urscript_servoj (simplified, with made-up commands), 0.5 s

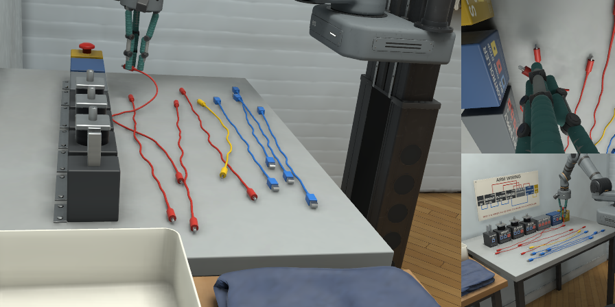R joints -19 31 42 102 -8 38 29, 607 -29 96, 7 0 -100, -79 -61 -6, 18. Torso joints 791. Base. Camera 756 1503 495, -24 -90 -37, -97 22 10
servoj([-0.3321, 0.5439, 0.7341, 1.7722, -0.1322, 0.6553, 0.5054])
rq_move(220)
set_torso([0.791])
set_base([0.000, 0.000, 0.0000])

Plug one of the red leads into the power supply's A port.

servoj([-0.4424, 0.3166, 0.7912, 1.6511, -0.1971, 0.7833, 0.3165])
rq_move(230)
